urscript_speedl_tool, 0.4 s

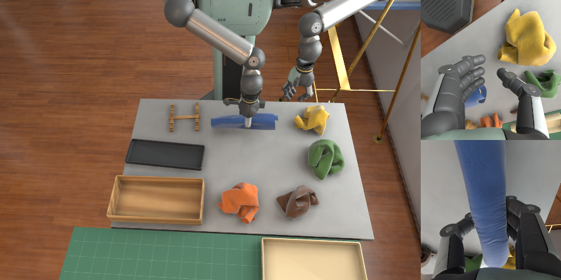R 111 1012 736, 0 100 3, 7 -3 100, 14, tips 0 -19 144, 23 14 146, 0 13 146, -23 12 146. L 304 946 808, 1 100 0, 81 -1 -59, 21, tips 0 20 145, 23 -18 147, 0 -18 146, -23 -18 147. Base. Camera 1870, -3 84 54, 100 4 0

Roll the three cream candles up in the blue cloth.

speedl(in_tool([0.000, 0.000, 0.000, 0.00, 0.00, 0.00]), a=5) # right
rq_move(232) # right
set_thumb([0.000, -0.003, 0.002]) # right
set_index([0.000, 0.003, 0.003]) # right
set_middle([0.000, 0.002, 0.003]) # right
set_ring([0.000, 0.005, 0.002]) # right
speedl(in_tool([0.000, 0.000, 0.000, 0.00, 0.00, 0.00]), a=5) # left
rq_move(213) # left
set_thumb([0.000, 0.000, 0.000]) # left
set_index([0.000, 0.000, 0.000]) # left
set_middle([0.000, 0.000, 0.000]) # left
set_ring([0.000, 0.000, 0.000]) # left
set_base([0.000, 0.000, 0.000])
